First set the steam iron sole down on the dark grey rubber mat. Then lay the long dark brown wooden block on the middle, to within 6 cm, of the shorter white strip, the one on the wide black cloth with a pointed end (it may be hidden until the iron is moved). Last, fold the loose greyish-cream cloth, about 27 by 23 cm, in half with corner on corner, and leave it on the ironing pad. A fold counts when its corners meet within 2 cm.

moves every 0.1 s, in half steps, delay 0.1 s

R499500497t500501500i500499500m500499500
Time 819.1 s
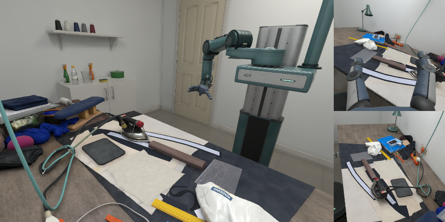C521 R548559476466507406409472531106t500437622i510562623m490562623e569498524

R493496496499504497500t500509500i500491500m500491500
R481488493497512493500t500512500i500488500m500488500
R464480490496522488500t500511500i500489500m500489500
R449472488494532482500t500509499i500490499m500490499
R437464488492540479500t500507499i500490499m500490499
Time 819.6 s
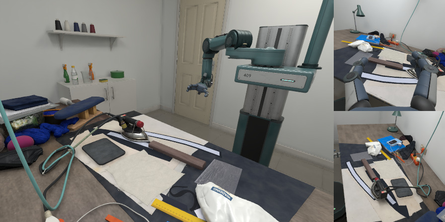C521 R542556475455507411412479543088t500448623i510550624m490550624e568495524

R429460485489546477500t500506500i500489500m500489500
R424458482488548474500t500506500i500488500m500488500
R423458484488548474500t500506500i500495500m500495500
R423458484490548475500t500507500i500495500m500495500
R422456483490550475500t500508500i500496500m500496500
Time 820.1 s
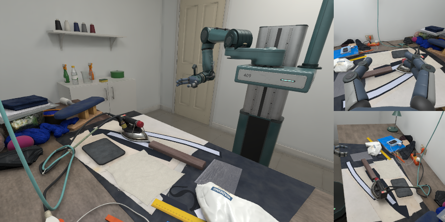C521 R521545472424514437436504577065t500458622i510537623m490537623e562482516

R422456483490550475500t500502500i500499500m500499500
R422458483490548475500t500506500i500492499m500492499
R422458483490548475500t500501500i500498500m500498500e454418371
R421458484490550475500t500503500e474416343
R419456483490550475500t500510499i500494500m500494500e495420328
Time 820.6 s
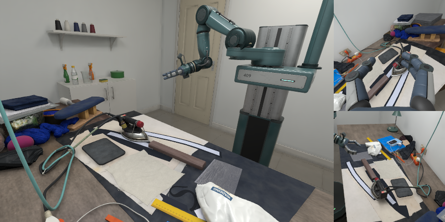C521 R499534469409532473480524595053t500464622i510532623m490532623e550461490

R419452483490550475500t500502500i500501500m500501500e507432335
R419452486490550475500e516444355
R418452488490550475500
R427456488490546478500
R442464488492536483500e509500428
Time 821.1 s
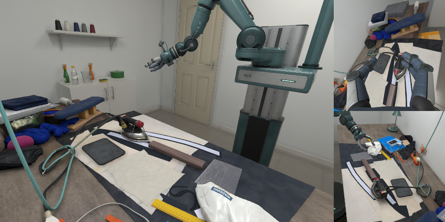C521 R477523465416553510531531590051t500467622i510532623m490532623e552444449

R450472490494528487500e512528435
R460476492496524488500e514548443
R473480495496518491500
R486486501499512495500
R493492507
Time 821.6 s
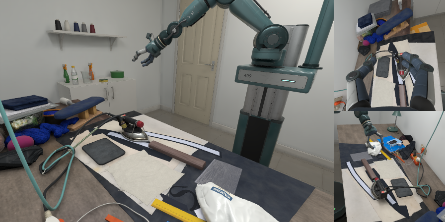C521 R466517462427563525554531578052t500466622i510533623m490533623e554451434

hold
hold
R501500503
hold
R502500501
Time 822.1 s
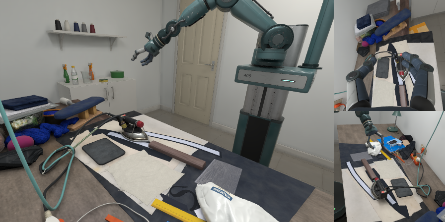C521 R465516463427564526555531578052t500466622i510533623m490533623e555454432

R501504503e500506500
R502514504e499514502
R502524504e499522502
R502532501e500534500
R502540501e500544500
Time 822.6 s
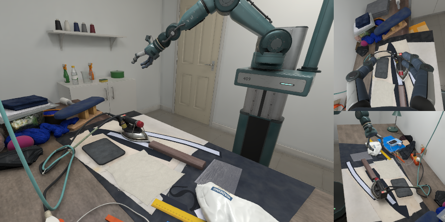C521 R465521463427564526555531578052t500466622i510533623m490533623e555457433

R502550501e499550502
R502556501e499554502
R502552501e501552498
R502538501e500542500
R502540501e500542500
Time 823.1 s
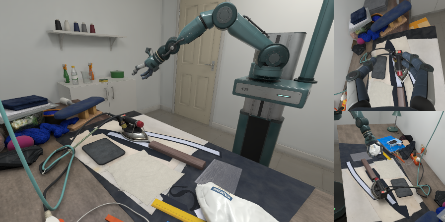C521 R465535463427564526555531578052t500466622i510533623m490533623e555470432

R501544503e500544500
R501542503e500544500
R502542501e500542500
R503542502e500544500
R503538502e500542500
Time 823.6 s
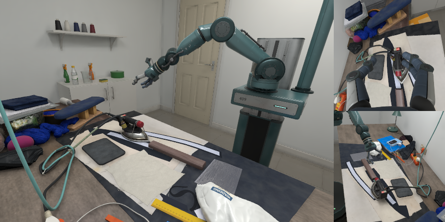C521 R465547463427564526555531578052t500466622i510533623m490533623e555482432

R502536501e500538500
R502538501e500540500
R501544503e500544500
R501540503e500540500
R502532501e500534500
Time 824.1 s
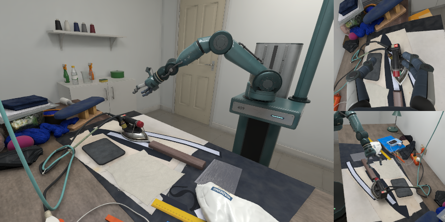C521 R465558463427564526555531578052t500466622i510533623m490533623e555494433

R502534501e500538500
R502542501e500544500
R502544501e500546500
R502542501e500544500
R502538501e500540500
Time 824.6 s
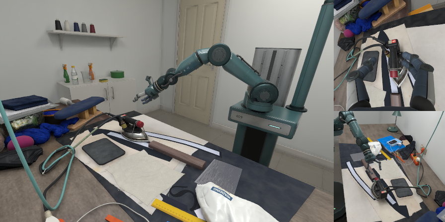C521 R465569463427564526555531578052t500466622i510533623m490533623e555505432

R501530503e503536499
R501520503e503526499
R502510501
R502504501
hold
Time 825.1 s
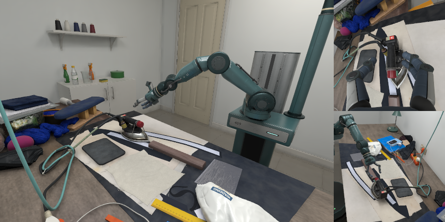C521 R465575463427564526555531578052t500466622i510533623m490533623e555513432

hold
hold
R497516501t500501500i500499500m500499500
R493534500t500509498i500493499m500493499
R487550499t500503500i500497500m500497500
R481562500t500509499i500493500m500493500
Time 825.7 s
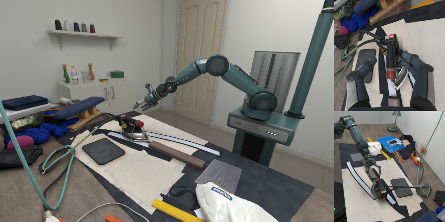C521 R464579463427564526555531578049t500468622i510531623m490531623e554517432

R477564503t500519495i500485497m500485497e473556507
R475558506t500499500i500500501m500500501
R474548508i500503501m500503501
R476536509
R478526510
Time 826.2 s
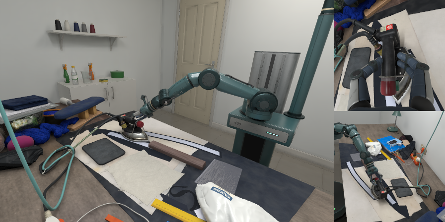C521 R458595463427564526555531578034t500476621i510524623m490524623e547531434

R480520509
R490510505
hold
hold
hold
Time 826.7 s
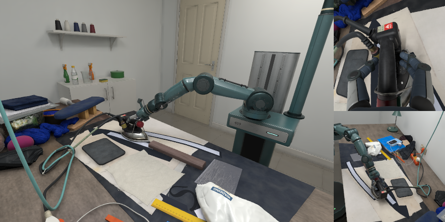C521 R453600465427564526555531578042t500471622i510528623m490528623e543536435

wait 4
R503498502t500504501i500495500m500495500
hold
Rt500504501i500495500m500495500
Rt500501500i500494500m500494500
Ri500494500m500494500
